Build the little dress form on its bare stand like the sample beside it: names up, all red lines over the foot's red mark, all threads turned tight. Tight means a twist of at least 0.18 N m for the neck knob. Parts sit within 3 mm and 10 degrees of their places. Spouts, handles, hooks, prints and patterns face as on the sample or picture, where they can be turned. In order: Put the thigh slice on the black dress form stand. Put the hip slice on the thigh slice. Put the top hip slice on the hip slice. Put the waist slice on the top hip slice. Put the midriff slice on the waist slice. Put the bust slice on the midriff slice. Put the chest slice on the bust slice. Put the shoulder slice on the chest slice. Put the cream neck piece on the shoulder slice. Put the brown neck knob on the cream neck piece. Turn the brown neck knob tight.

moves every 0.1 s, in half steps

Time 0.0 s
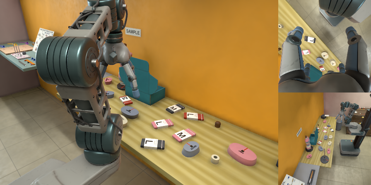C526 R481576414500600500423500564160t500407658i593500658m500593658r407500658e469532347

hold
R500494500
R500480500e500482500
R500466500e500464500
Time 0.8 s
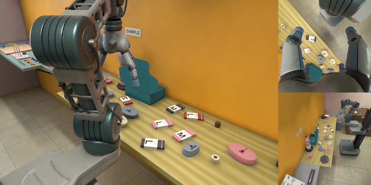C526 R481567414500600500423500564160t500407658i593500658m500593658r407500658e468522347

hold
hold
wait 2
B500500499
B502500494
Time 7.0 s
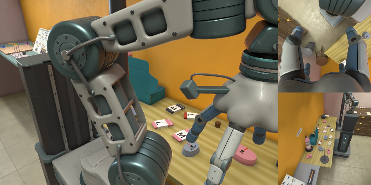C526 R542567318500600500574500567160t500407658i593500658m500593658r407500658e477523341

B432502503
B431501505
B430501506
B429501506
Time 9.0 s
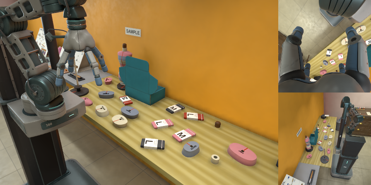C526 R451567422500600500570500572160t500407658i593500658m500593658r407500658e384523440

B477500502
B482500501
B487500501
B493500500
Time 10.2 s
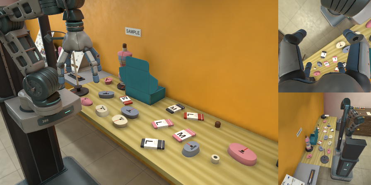C526 R447571432500600500560500580146t500418658i583500658m500583658r417500658e379523446

R539554548500452500500t500507501i490500502m500490502r510500502
R547562555500446500500t500503500i497500500m500497500r503500500
R548564557500444500500t500508501i488500501m500489501r512500501
R546566558499442498500t500518500i473500500m500473500r527500500
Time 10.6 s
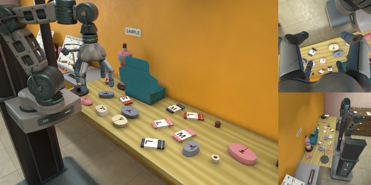C526 R455582442499600500530500595133t500424658i576500659m500576659r424500659e385521443

R546566558500442497500t500504500i495500500m500495500r505500500
R548564559502442499500t500493499i509500498m500508498r491500498
R548564559502442499500
R548566559502442499500
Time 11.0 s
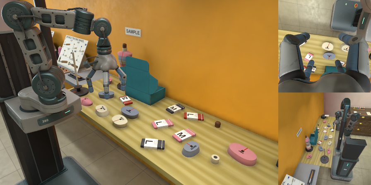C526 R466596455499600500487500599122t500428658i569500659m500569658r431500658e398518444

R548566557500444497500
R550564555500444497500m500502500
R549564558502442499500
R549566558502442499500
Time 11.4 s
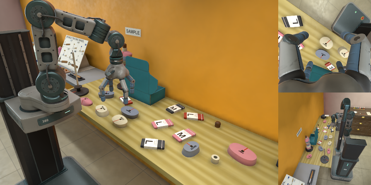C526 R477612469499600500442499581133t500424658i576500657m500576657r424500657e415518450

R548568557500444497500
R548568557500444497500
R548570557500444497500
R547572555500446497500
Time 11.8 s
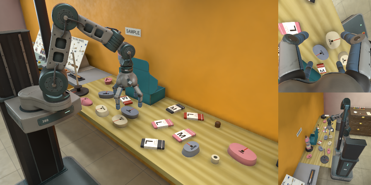C526 R487628482499600500413499550133t500424658i576500657m500576657r424500657e432522459

R538572546500454497500
R530568535500464497500
R520552520502478499500
R510536507502492499500
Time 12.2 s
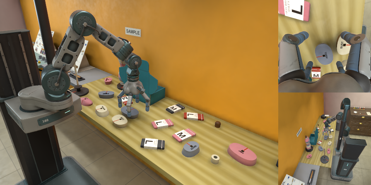C526 R493641490499600500403499525133t500424658i576500657m500576657r424500657e445529467

R504520499500498497500
R502508499
hold
hold
hold
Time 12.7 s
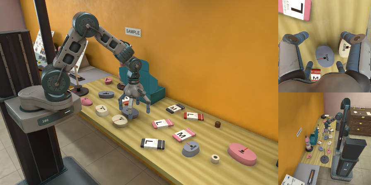C526 R494645490500600500403500523133t500424658i576500657m500576657r424500657e446530468

R498508497
R498518497
R499528498500498500500
R500534500
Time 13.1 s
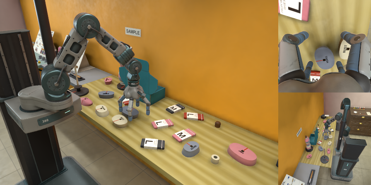C526 R494647490500600500403500523133t500424658i576500657m500576657r424500657e448531469

R499532498
R499526498t500506500i493500500m500494500r507500500
R500518500t500512500i487500500m500488500r513500500
R500510500t500512500i487500500m500488500r513500500
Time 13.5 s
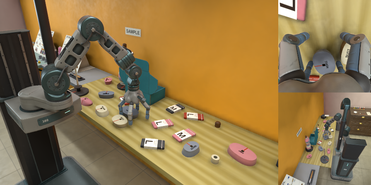C526 R494654489500600500403500523124t500429658i571500657m500572657r429500657e451534470

R500504500t500512500i487500500m500488500r513500500
Rt500501500i498500500m500499500r502500500
Rt500505500i490500500m500488500r512500500
Rt500514499i476500498m500472498r528500498
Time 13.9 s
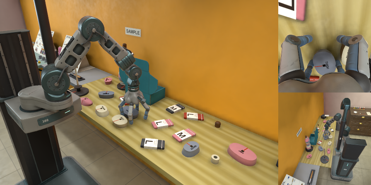C526 R494655489500600500403500523110t500438658i561500657m500566657r435500657e451534470

Rt500526496i460500491m500456492r544500491
Rt500524495i463500490m500454490r546500489
Rt500492501i515500502m500493500r505500500
Rm500491500r506500500
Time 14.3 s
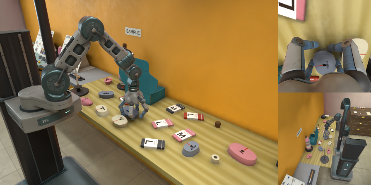C526 R494655489500600500403500523084t500460654i527500651m500564657r438500658e451534470

Rm500490500r507500500
Rm500488500r510500500
Rm500486500r511500500
R500490500m500485499r513500499
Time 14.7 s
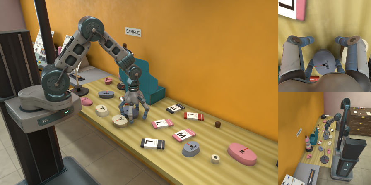C526 R494655489500600500403500523102t500443658i556500658m500564658r436500658e451534470

R500476500m500484499r514500499
R500458500m500483499r515500499
R500446500500502500500m500482499r517500499
R500442503500516500500m500481499r518500499
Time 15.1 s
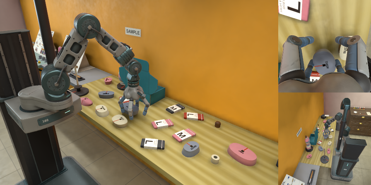C526 R494647490501600500403501523101t500443658i557500658m500563657r436500658e447530468

R499444508501534502500m500479498r519500498
R499448513501550502500m500478498r520500498
R499450516500562500500m500477498r522500498
R500454517498566501500m500476498r523500498
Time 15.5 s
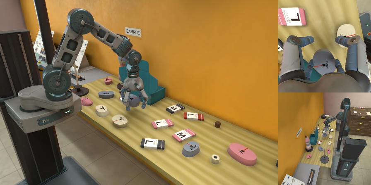C526 R494635492501600500417500555101t500443658i557500658m500563657r437500658e441526467

R500456517500568503500m500475497r524500497
R500458517501570502500m500474497r525500497
R499458516500570500500r526500497
R499458516500568500500m500473496r527500496
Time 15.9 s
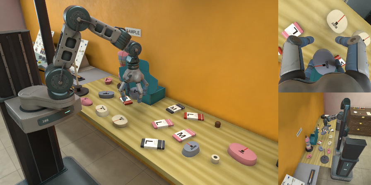C526 R493626496500600500455500590100t500443658i557500658m500562658r437500658e437523469

R500458517500568500500m500472496r528500496
R500458517501568502500m500471496r529500496
R500460517501570502500m500470496r531500495
R500460517500570500500m500469495r532500495
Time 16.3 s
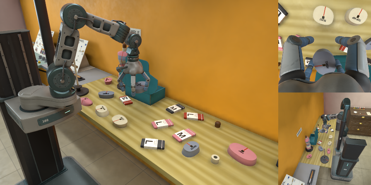C526 R493618499500600500499500600100t500443658i557500658m500562657r437500658e434522470

R500458517500568500500m500468495r533500494
R499458516500568500500m500467495r534500494
R499460516500568500500m500466495r535500494
R500460517500570500500m500465494r536500493
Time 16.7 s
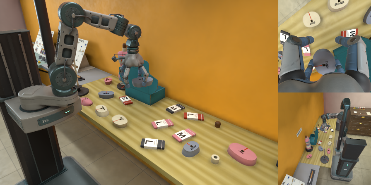C526 R493608503500600500555500584100t500443658i557500658m500562657r437500657e432520472

R500460517500570500500m500464494r537500493
R500460517500568500500m500463493r538500492
R499460516500568500500m500462493r539500492
R499458516500568500500
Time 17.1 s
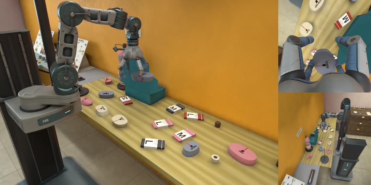C526 R493599507500600500589500545100t500443658i557500658m500562657r437500657e430520475

R500458517502568499500m500461492r540500491
R499464516500564500500m500460492r541500491
R499468513500556500500m500459491r542500490
R501474512500544500500m500458491r543500490
